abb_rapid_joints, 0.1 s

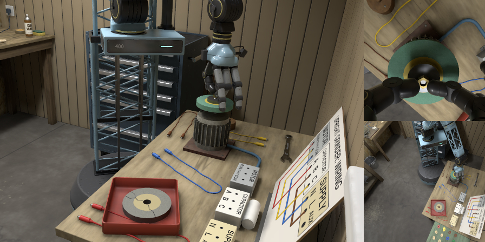R joints -15 31 6 111 -5 38 16, 635 205 198, 0 0 -100, 99 14 0, 9, tips 0 -19 157, 30 95 176, 0 14 161, -30 97 176. Torso joints 564. Base. Camera 1642 -234 575, -87 28 -40, 28 96 7
MoveAbsJ [-14.6,30.8,6.2,111.3,-5.3,37.9,16.3], vmax, fine, tool0;
g_MoveTo 9.4;
Set_thumb [0.0,-18.8,157.4];
Set_index [30.3,94.9,176.0];
Set_middle [0.0,13.9,160.6];
Set_ring [-30.3,96.6,176.0];
Set_torso [564.2];
Set_base [0.0,0.0,0.0];

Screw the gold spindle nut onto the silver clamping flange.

MoveAbsJ [-20.4,30.7,-0.9,111.5,0.4,37.7,38.3], vmax, fine, tool0;
g_MoveTo 0.0;
Set_thumb [0.0,-13.5,154.7];
Set_index [30.3,94.6,176.1];
Set_middle [0.0,5.1,155.4];
Set_ring [-30.3,96.3,176.1];
